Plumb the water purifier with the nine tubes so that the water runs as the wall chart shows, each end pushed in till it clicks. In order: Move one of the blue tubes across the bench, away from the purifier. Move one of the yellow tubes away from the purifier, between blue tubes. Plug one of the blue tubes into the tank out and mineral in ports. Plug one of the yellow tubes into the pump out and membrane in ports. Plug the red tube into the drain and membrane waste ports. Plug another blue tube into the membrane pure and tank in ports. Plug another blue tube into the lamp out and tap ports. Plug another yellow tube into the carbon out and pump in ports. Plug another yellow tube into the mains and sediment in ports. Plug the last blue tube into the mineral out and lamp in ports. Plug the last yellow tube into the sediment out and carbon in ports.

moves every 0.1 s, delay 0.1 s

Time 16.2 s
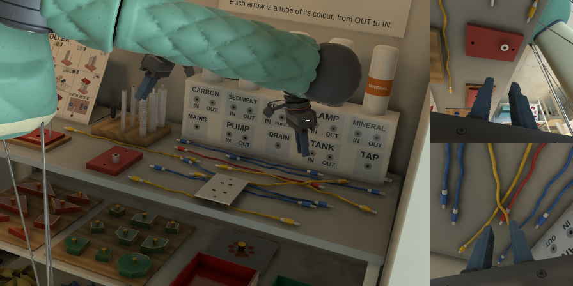C521 R579645617527596496482509598023e556555497 L460619629456590498466481408023e401527716

R510507474501515488500e499507496 L530521502509510503500
R511508474501516489500e499510496 L530522502508510503500
R510507475501516489500 L530521502508510504500
R510506475501515488500 L530521503508510504500
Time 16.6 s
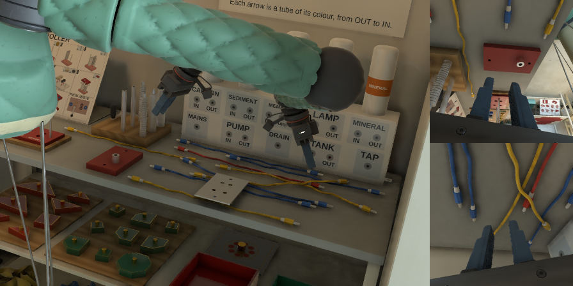C521 R584649606542590490507508599023e556556492 L473629630452586515453490412023e422529707

R509507474501515488500 L529521503508510503500
R509507474501515488500 L530522503508510503500
R508507477500515489500e497510504 L529522503508510503500
R507509478500514490500e497510506 L526522502507509503500
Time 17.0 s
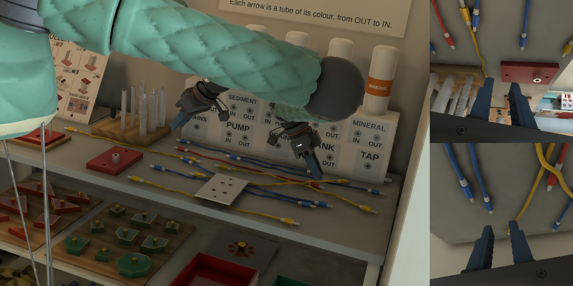C521 R588653595553582480530503595023e556560488 L486639632450581532441496419023e440533696

R504510487500509493500e497510509 L516519502
R500511495 L505514501502502500500
R498505500 L499507502
hold
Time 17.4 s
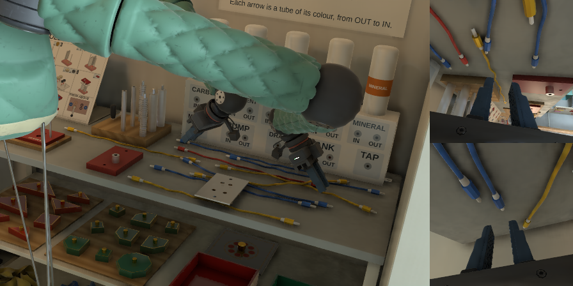C521 R591658589558577472543500590023e555563489 L495647632451576542435500424023e449537688

hold
hold
hold
hold
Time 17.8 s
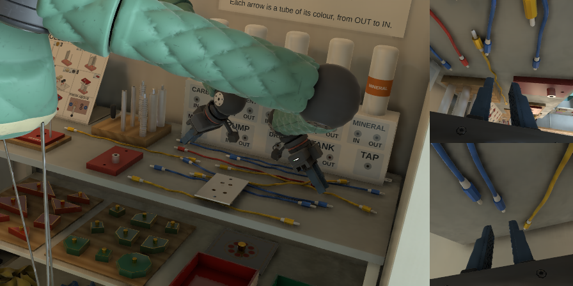C521 R590658589558577472543500590023e555563488 L494648632451576542435500424023e449538688

R498498500 L498499501
R497497501 L498499502
hold
hold
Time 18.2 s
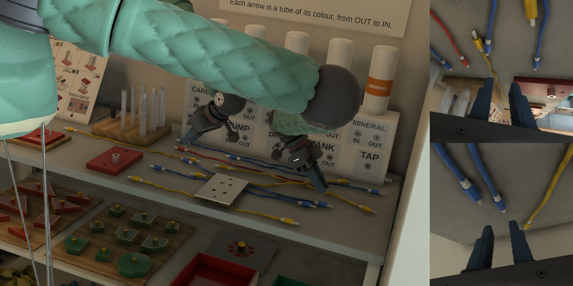C521 R590658589558577472543500590023e555563488 L494648633451576542435500424023e449538688

hold
R499505500500498500500
R500512501500495500500
R500519501500494499500
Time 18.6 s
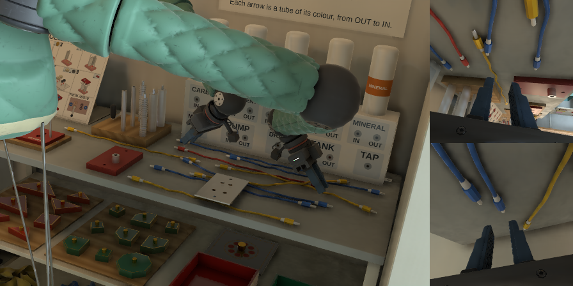C521 R590659589558577473542500591023e555563488 L494648633451576542435500424023e449537688

R499521502500495499500
R498517501e496511511
R499510500
R499504500
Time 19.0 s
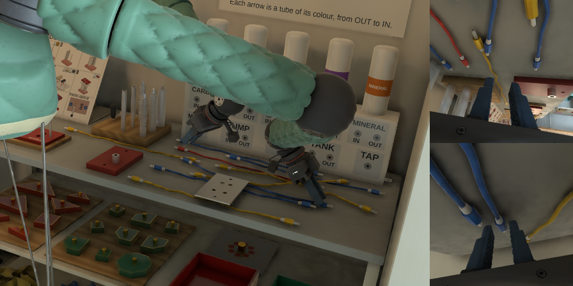C521 R591668590560576477536500593023e554567489 L494648633451576542435500424023e449537688

L498499500
hold
R499498500500500500477
hold
hold
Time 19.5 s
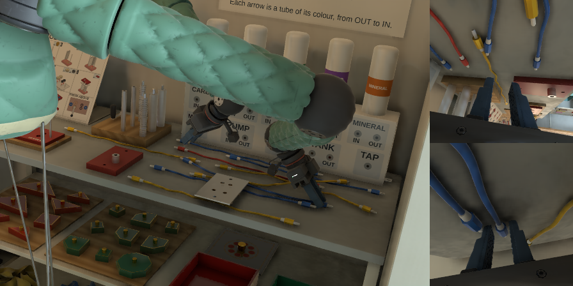C521 R591669589560576477536500593023e553568490 L494648633451576542435500424023e449537688

hold
R498498500
hold
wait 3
R502496499
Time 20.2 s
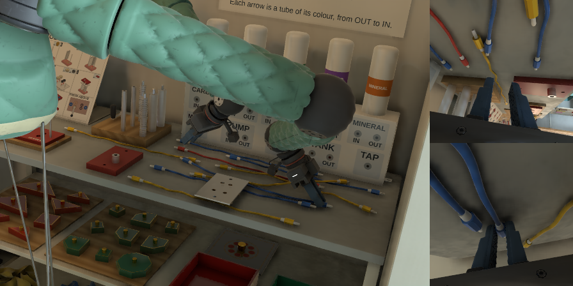C521 R591669589560577477536500593014e553568490 L494648633451576542435500424023e449537688

R506492497 L499499501
R514489495 L504499501500498500500
R521488492 L511499502500495500500
R525491490e501497499 L521500504500490500500
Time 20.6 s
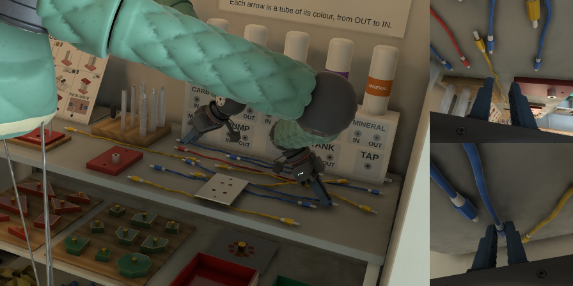C521 R595666588560577477536500593014e554566488 L496648633450576541436500423023e449538688

R525495491e501497502 L528504507500487500500
R520497493 L527513507499488499500
R512498495 L520521505499491499500
R504498498 L510520503500495499500
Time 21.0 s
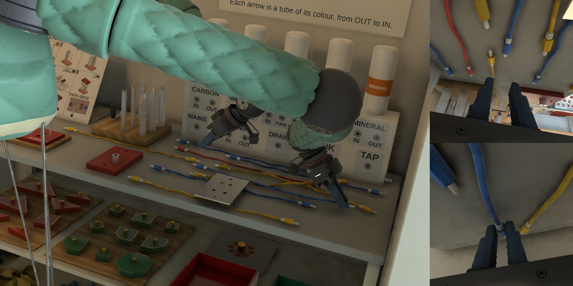C521 R605665584560577477536500593014e555564485 L507653635444577532450500413023e452542685

L502514501e509513489
L498507500
L498501500500500500500
L499499500
